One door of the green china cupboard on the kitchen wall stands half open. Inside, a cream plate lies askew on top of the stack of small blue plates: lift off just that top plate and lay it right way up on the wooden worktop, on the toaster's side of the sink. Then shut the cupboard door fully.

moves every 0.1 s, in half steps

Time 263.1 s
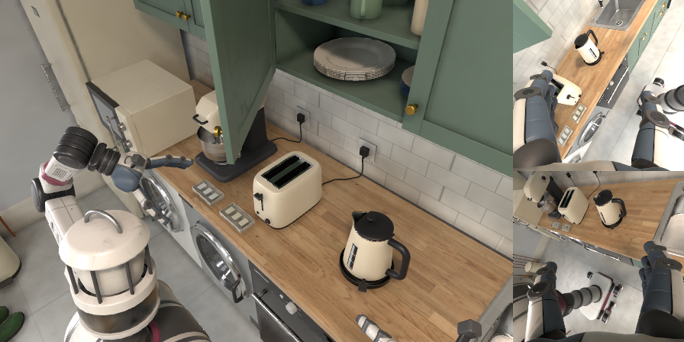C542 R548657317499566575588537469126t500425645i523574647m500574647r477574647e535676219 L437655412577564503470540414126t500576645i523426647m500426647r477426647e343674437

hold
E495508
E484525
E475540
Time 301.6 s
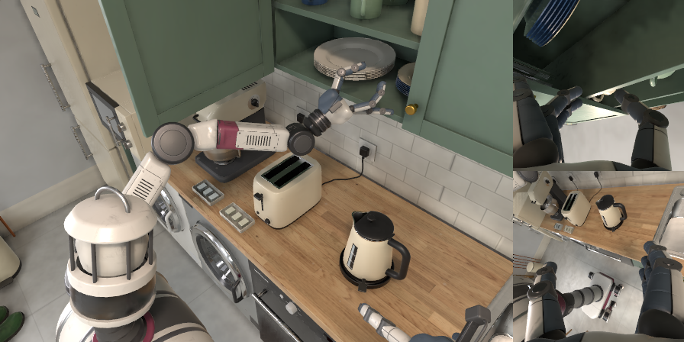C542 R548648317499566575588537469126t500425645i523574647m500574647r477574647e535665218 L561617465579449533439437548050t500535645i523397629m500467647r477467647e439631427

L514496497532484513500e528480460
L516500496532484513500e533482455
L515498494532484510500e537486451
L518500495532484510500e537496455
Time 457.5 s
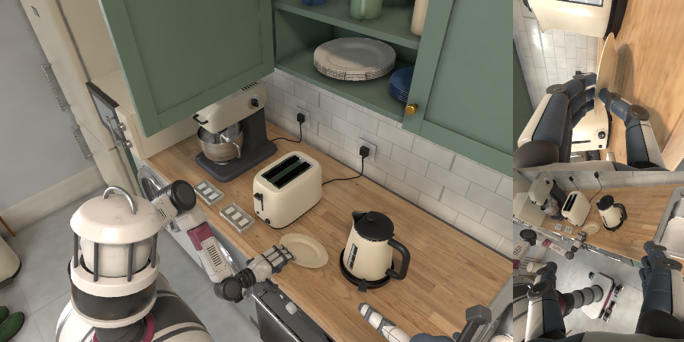C542 R548648317499566575588537469126t500425645i523574647m500574647r477574647e534665218 L505765439581515556488599491000t500508644i523491647m500492647r477492647e423698447

L500514500492500513500
L500514500490500514500
L498512501489500517500
L499512498488500518500
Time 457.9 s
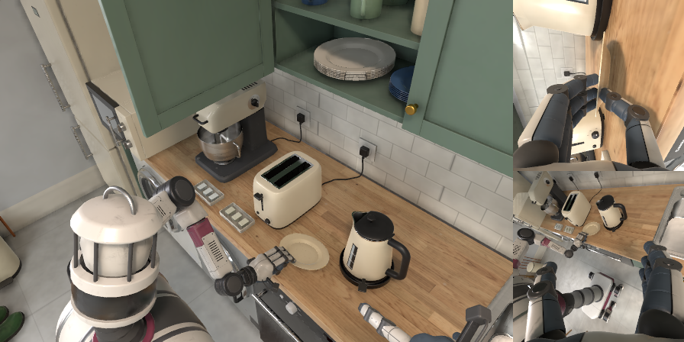C542 R548648317499566575588537469126t500425645i523574647m500574647r477574647e534665218 L505769439579529555476596484000t500509645i523493646m500493646r477493646e422695448

L499514498485500522500t500476487
L500516500484500523500e494478506
L500516500484500523500i500515492m500516491r500516492
L497516499484500523500
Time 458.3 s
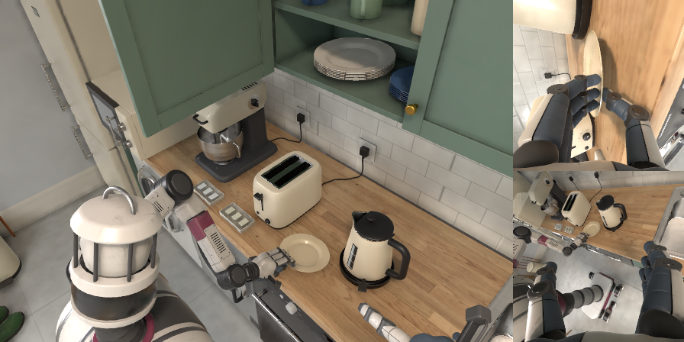C542 R548648317499566575588537469126t500425645i523574647m500574647r477574647e534665218 L505772439573545551463589474000t500510645i523494645m500495645r477494646e422690449

L500514500485500524500
L500514500485500524500t500474485i500514493m500515492r500514493
L500512500487500520500
L500508500488500515500
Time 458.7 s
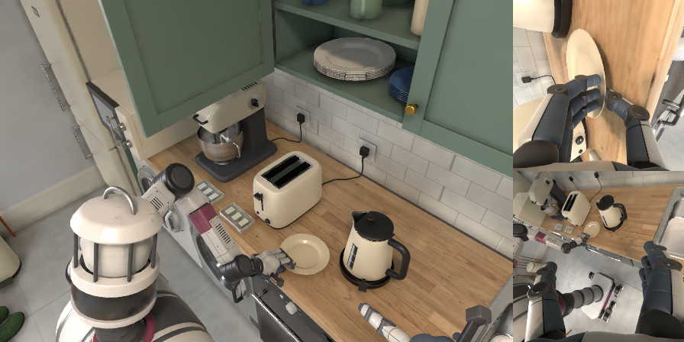C542 R548648317499566575588537469126t500425645i523574647m500574647r477574647e534665218 L504776439564562545449578465000t500512646i523494644m500496645r477495645e424684450

L500504500492500510500t500472484i500512494m500513493r500513494
L500502500
L500502500498500504500
hold
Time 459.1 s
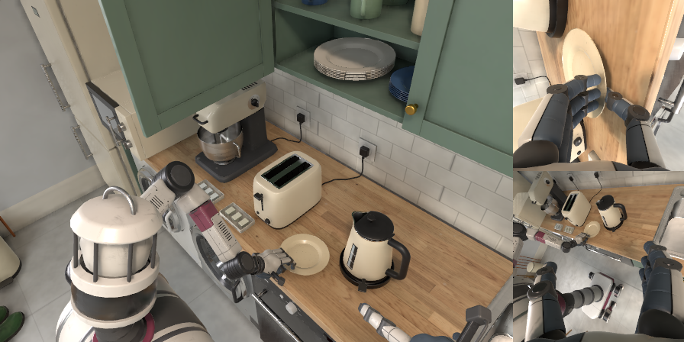C542 R548648317499566575588537469126t500425645i523574647m500574647r477574647e534665218 L504776439562565543446576463000t500512646i523494644m500496644r477495645e424682450

hold
L500504500t500478488i500509496m500509495r500509496
Lt500492497i500503499m500503499r500503499
L500504500t500501500i500499500m500499500r500499500
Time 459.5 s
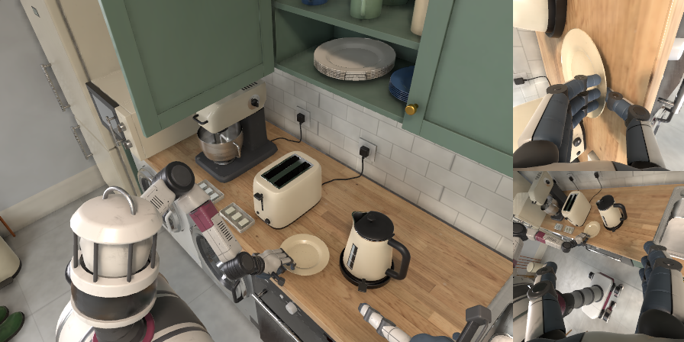C542 R548648317499566575588537469126t500425645i523574647m500574647r477574647e534665218 L504776439562565543446576463000t500513646i523494644m500496644r477495645e424682450

Lt500502500i500498500m500498500r500498500
L496502498t500503500i500496500m500497500r500496500
L492502496t500504499i500496500m500496500r500496500
L487502492t500506499i500492502m500492501r500493501
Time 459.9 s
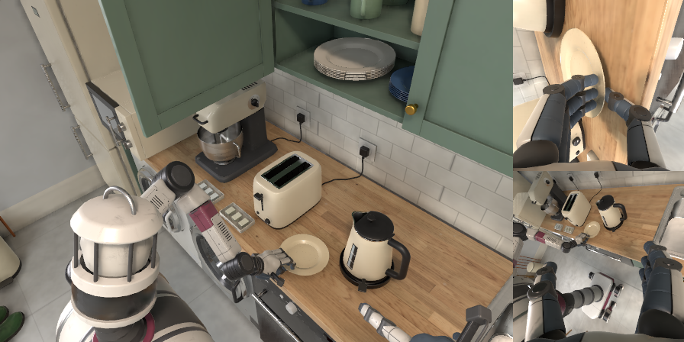C542 R548648317499566575588537469126t500425645i523574647m500574647r477574647e534665218 L503776438562566543446575463005t500514646i523490644m500491645r477490645e424682450

L482500488i500492502m500492501r500493501
L474496481t500506499i500496502m500495501r500496501
L467492479t500506500m500498501r500498501
L454478477502500496500e463500512
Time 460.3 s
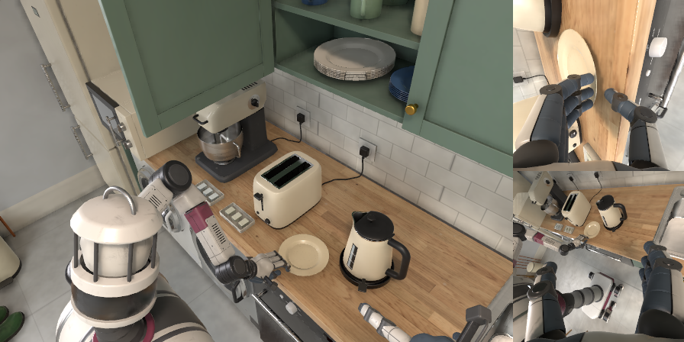C542 R548648317499566575588537469126t500425645i523574647m500574647r477574647e534665218 L497775434562566543446575463016t500519644i523484646m500485646r477485646e422682450

L443464482504500492500t500500501
L440446496508500487500t500498500
L444436510511500483500t500497500
L452436517512500482500
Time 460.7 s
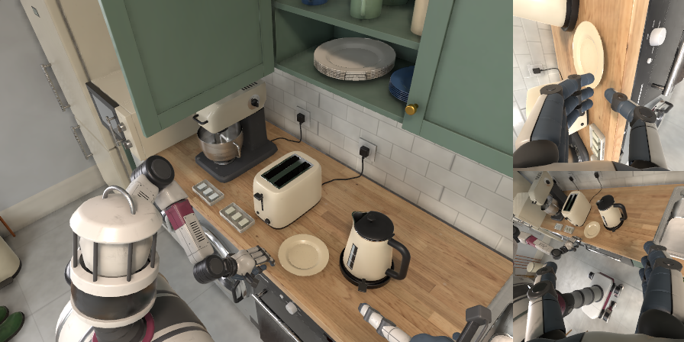C542 R548648317499566575588537469126t500425645i523574647m500574647r477574647e534665218 L485763434568557547454582468015t500518645i523485646m500485646r477485647e409679454

L460448519512500485500
L478468514508500490500
hold
hold
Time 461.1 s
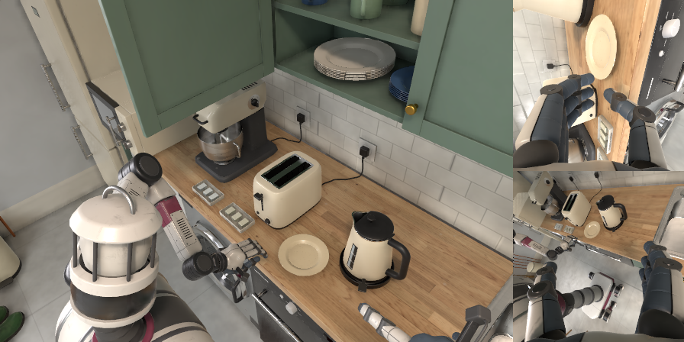C542 R548648317499566575588537469126t500425645i523574647m500574647r477574647e534665218 L481757436571550549458586471014t500517645i523485646m500485646r477485647e400677455

hold
hold
hold
L498502501
hold
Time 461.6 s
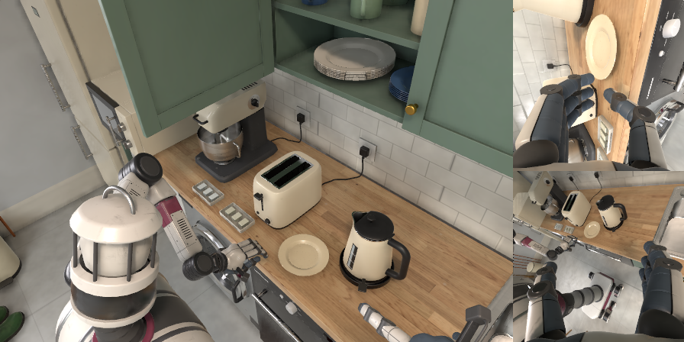C542 R548648317499566575588537469126t500425645i523574647m500574647r477574647e534665218 L481758436571550549458586472014t500517645i523485646m500485646r477485647e400677455

hold
hold
L494478513503502493500e471494500
L489452527507504486500e438488500
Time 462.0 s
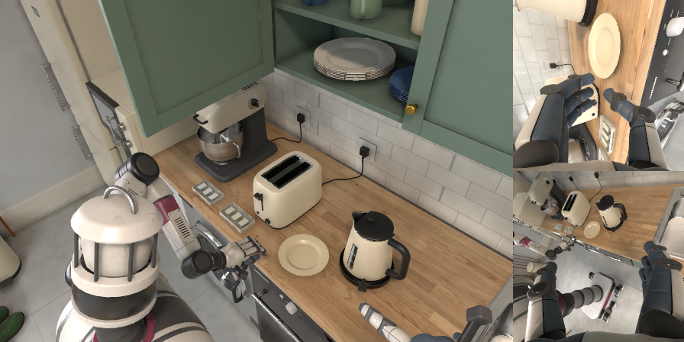C542 R548648317499566575588537469126t500425645i523574647m500574647r477574647e534665218 L480754438573547549461588473014t500517645i523485646m500485646r477485647e398676455

L481432541513504480500e411482499
L475420550517506475500
L471414555517508472500
L470416556519508471500
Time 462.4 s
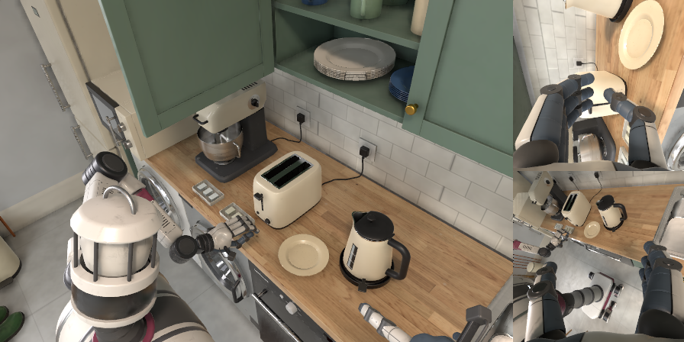C542 R548648317499566575588537469126t500425645i523574647m500574647r477574647e534665218 L476739447581530550475595484014t500517645i523485646m500485646r477485647e376673453

L465420556518508469500
L459424558518508469500
L451426561519508471500
L447432561519508471500
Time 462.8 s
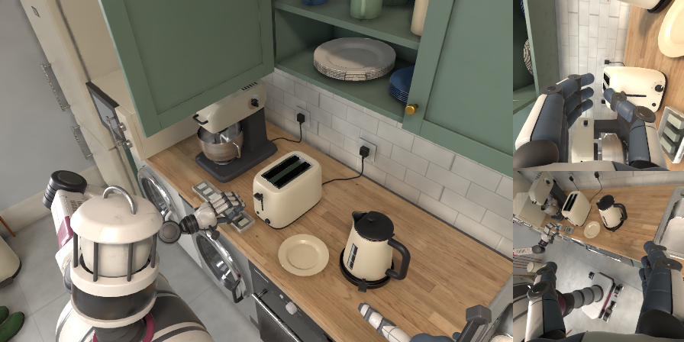C542 R548648317499566575588537469126t500425645i523574647m500574647r477574647e534665218 L466720462589501546499600500014t500517645i523485646m500485646r477485647e348678441

L443436563518508469500
L441440563518508469500
L438442562517506472500e459528455
L438442562517506472500e473516470
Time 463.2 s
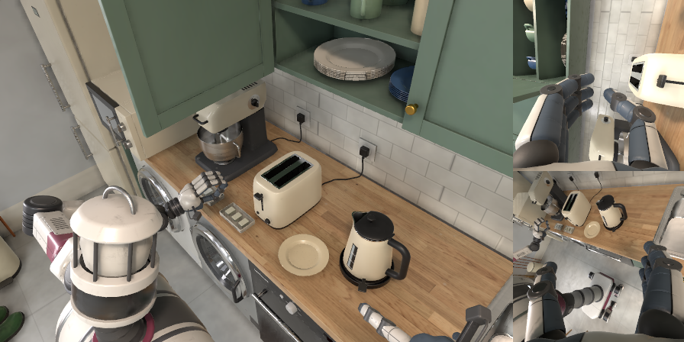C542 R548648317499566575588537469126t500425645i523574647m500574647r477574647e534665218 L453706475588477541520597512014t500517645i523485646m500485646r477485647e333688428

L438442562519508471500e490504488
L439440559519508471500
L442438557517508472500
L445432558516508473500
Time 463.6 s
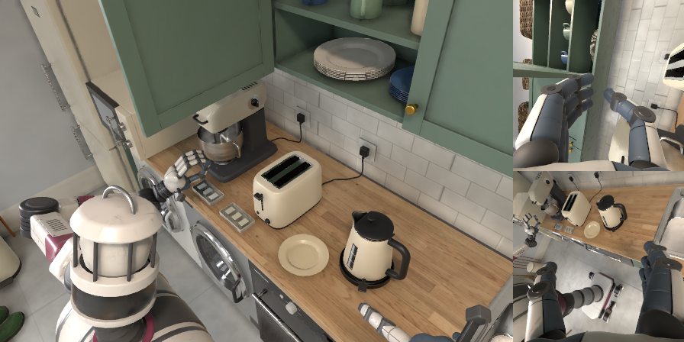C542 R548648317499566575588537469126t500425645i523574647m500574647r477574647e534665218 L439693488584454531540589523014t500517645i523485646m500485646r477485647e332688427

L448428556516508473500
L451426553516508470500
L456420550516506470500
L463414546517506472500
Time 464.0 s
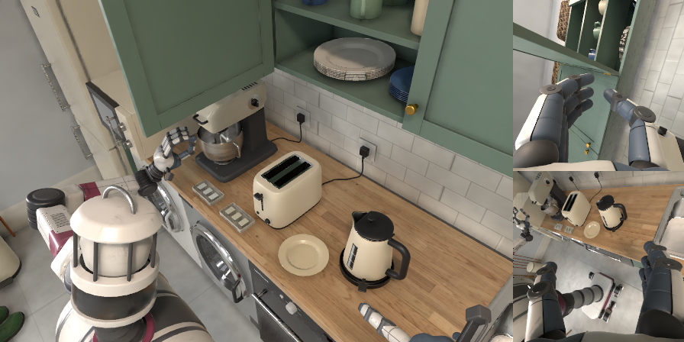C542 R548648317499566575588537469126t500425645i523574647m500574647r477574647e534665218 L430678498575438521556577529014t500517645i523485646m500485646r477485647e336685432

L473406535516506470500
L482400524516506470500
L497396509513504477500
L506398498507502486500
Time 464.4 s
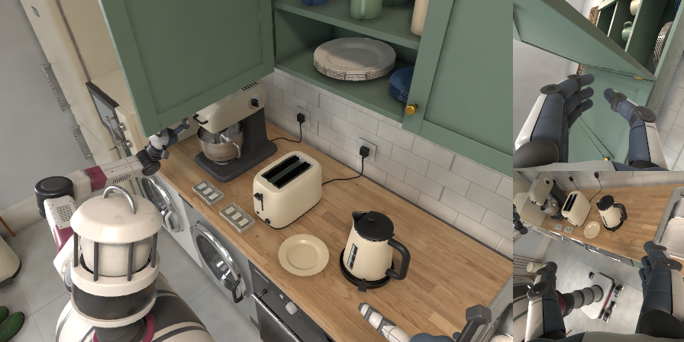C542 R548648317499566575588537469126t500425645i523574647m500574647r477574647e534665218 L426657503563423509571561534014t500517645i523485646m500485646r477485647e342680437

L510408489
L508426487501500497500
L506458491
L503486498
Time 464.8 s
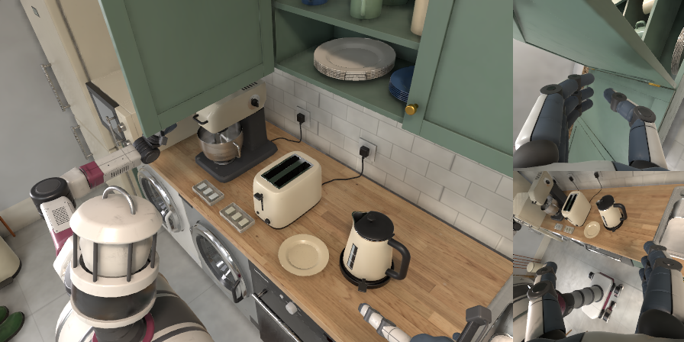C542 R548648317499566575588537469126t500425645i523574647m500574647r477574647e534665218 L428641501560420507573559535014t500517645i523485646m500485646r477485647e341680436

hold
hold
L513492484
L530484469502500499500
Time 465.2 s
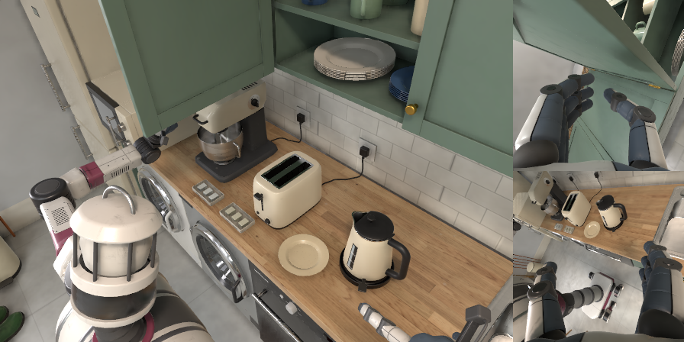C542 R548648317499566575588537469126t500425645i523574647m500574647r477574647e534665218 L429639499560420507573558535014t500517645i523485646m500485646r477485647e341680436

L536486460
L537496459501500502500
L538500456499496506500
L541500454498494508500
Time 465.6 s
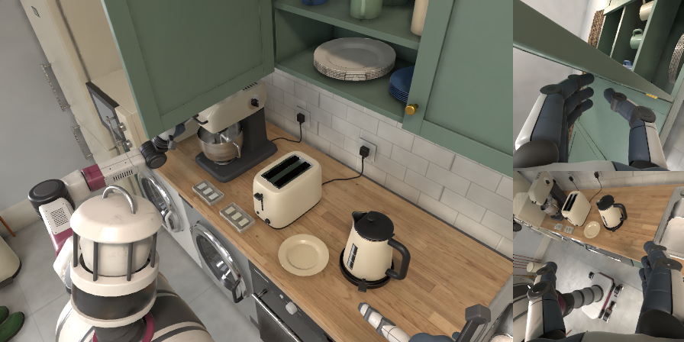C542 R548648317499566575588537469126t500425645i523574647m500574647r477574647e534665218 L437638491561421508572559536014t500517645i523485646m500485646r477485647e340681435

L550498445499494510500
L561498441499492513500
L572500438497490514500
L579500438497490514500
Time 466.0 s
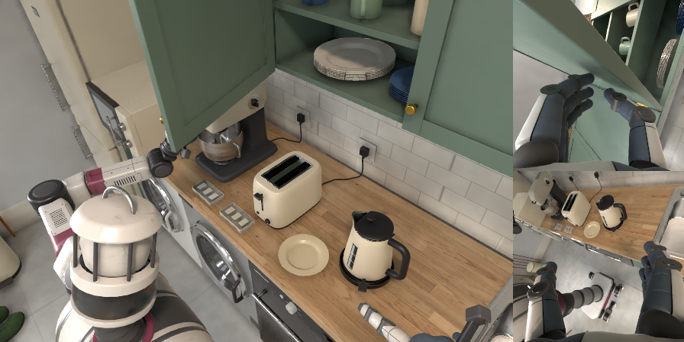C542 R548648317499566575588537469126t500425645i523574647m500574647r477574647e534665218 L452638477567427514564566539014t500517645i523485646m500485646r477485647e340681435

L587500443498492516500
L591500450498490516500
L593498456495490515500
L596498461495490515500
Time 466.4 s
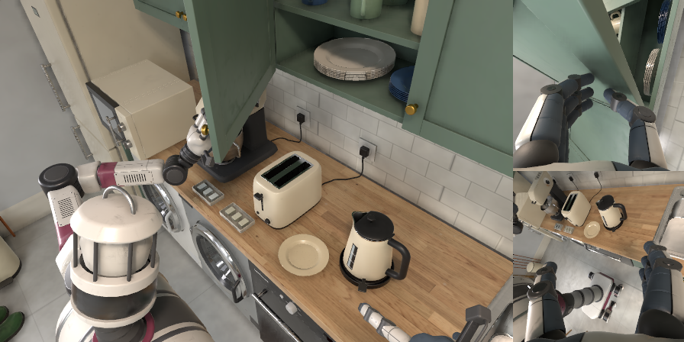C542 R548648317499566575588537469126t500425645i523574647m500574647r477574647e534665218 L472638467573435521553574541014t500517645i523485647m500485646r477485647e348672442

L599500469495490515500
L602500476495488515500
L602500484495488515500
L600498489495490515500
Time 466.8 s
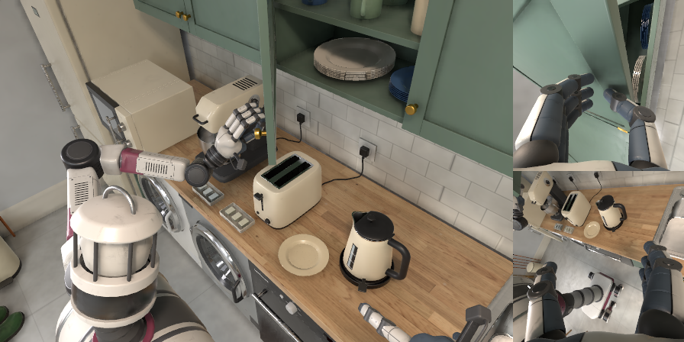C542 R548648317499566575588537469126t500425645i523574647m500574647r477574647e534665218 L491638462577443528543579543014t500517645i523485647m500485646r477485647e367657448

L599498497494490513500
L599498505494488513500e596452504
L599498512493488514500
L597498517493490514500
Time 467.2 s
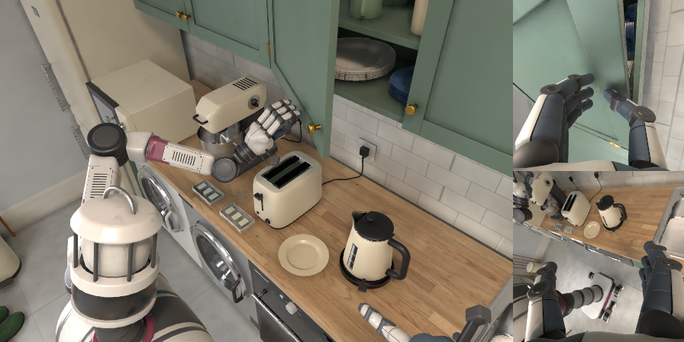C542 R548648317499566575588537469126t500425645i523574647m500574647r477574647e534665218 L515638463581454537530586542014t500517645i523485647m500485646r477485647e389646449

L595496524493490514500
L591496529493488512500
L579496529492490510500
L566498531494492509500
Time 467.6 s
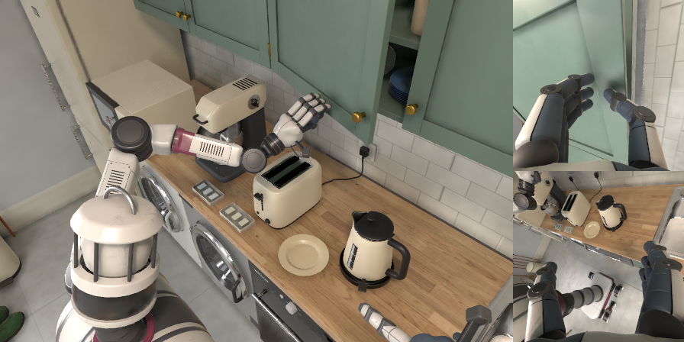C542 R548648317499566575588537469126t500425645i523574647m500574647r477574647e534665218 L534638469582463544519590540014t500517645i523485647m500485646r477485647e408640446

L550496529496494508500
L541496526496494508500e538498489
L534498523496494505500
L529498522498496504500
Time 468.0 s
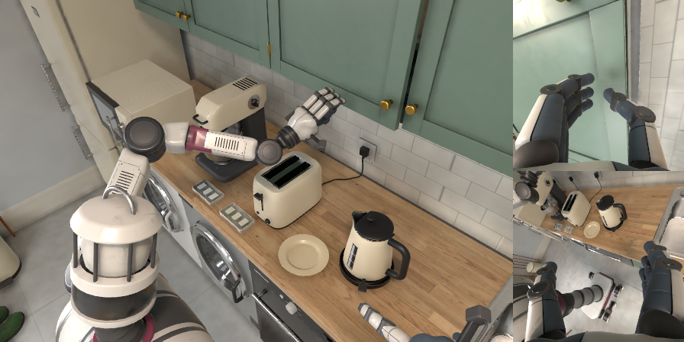C542 R548648317499566575588537469126t500425645i523574647m500574647r477574647e534665218 L543638474581468548513591538014t500517645i523485647m500485646r477485647e417639443

L524498518498496504500
L516500513
L513500508498498501500
L511500510498498501500
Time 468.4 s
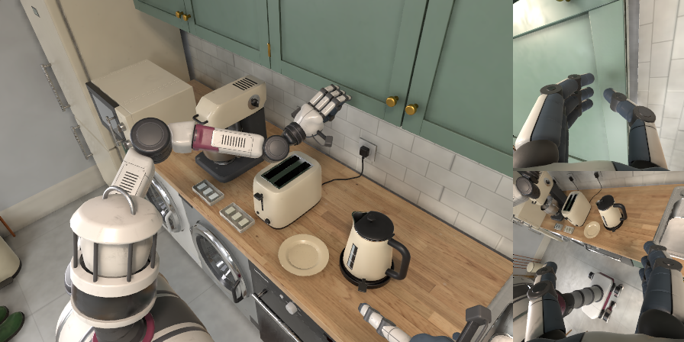C542 R548648317499566575588537469126t500425645i523574647m500574647r477574647e534665218 L547638476581470550511592537014t500517645i523485647m500485646r477485647e422639441

hold
hold
hold
hold
L480504487t500505500i500496500m500495500r500495500
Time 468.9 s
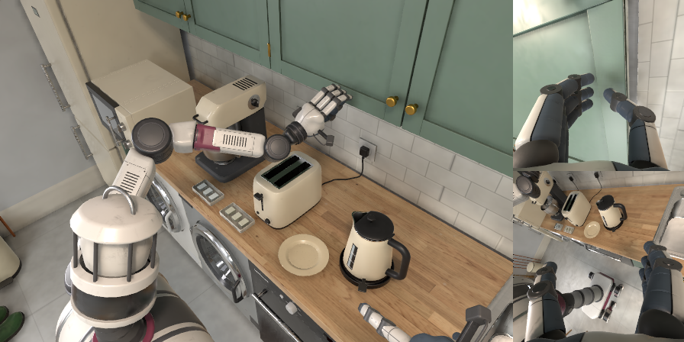C542 R548648317499566575588537469126t500425645i523574647m500574647r477574647e534665218 L547638477581470551511592537014t500517645i523485647m500485646r477485647e423639441

L458510472t500513500i500487500m500487500r500487500
L434522465t500521500i500479500m500479500r500480500
L418534463t500522500i500478500m500478500r500479500
L412546467m500485500r500485500e424514523
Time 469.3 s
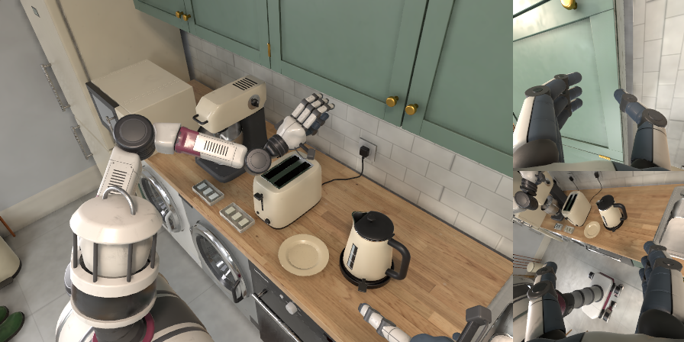C542 R548648317499566575588537469126t500425645i523574647m500574647r477574647e534665218 L532644469581470551511592537055t500536645i523464647m500464647r477465647e411637444

L413554469e425524525
L420558473e437528520
L432556480500500500500e448526515
L452546486e463524512
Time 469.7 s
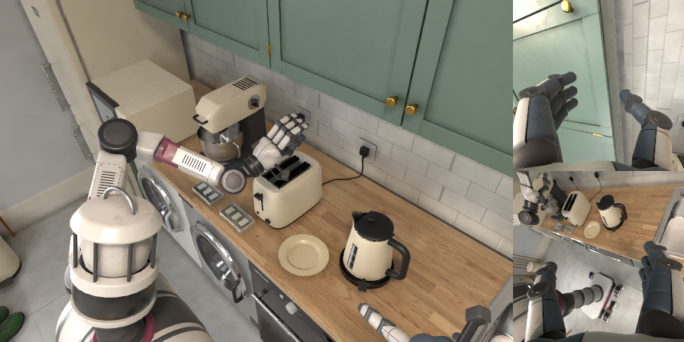C542 R548648317499566575588537469126t500425645i523574647m500574647r477574647e534665218 L516656464581470551510592537065t500542645i523459647m500459647r477460647e397642448

L470534491
L485520495
hold
hold
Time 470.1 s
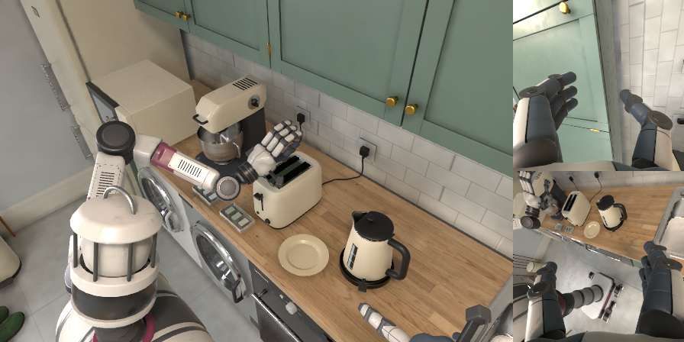C542 R548648317499566575588537469126t500425645i523574647m500574647r477574647e534665218 L513659463581470551511592537065t500542645i523459647m500459647r477459647e395645449

hold
hold
hold
hold
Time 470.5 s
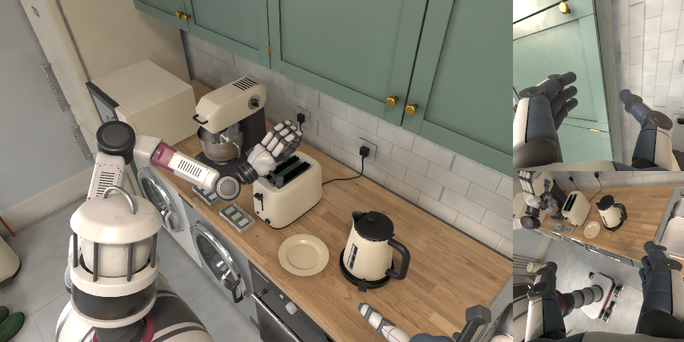C542 R548648317499566575588537469126t500425645i523574647m500574647r477574647e534665218 L513659463581470551511592537065t500542645i523459647m500459647r477459647e395645449

hold
hold
hold
hold
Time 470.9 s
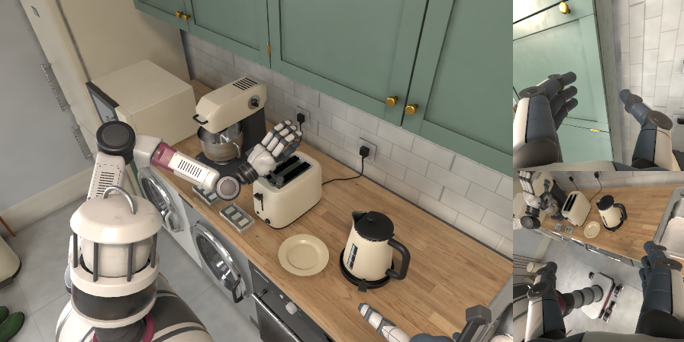C542 R548648317499566575588537469126t500425645i523574647m500574647r477574647e534665218 L513659463581470551511592537065t500542645i523459647m500459647r477459647e395645449

done
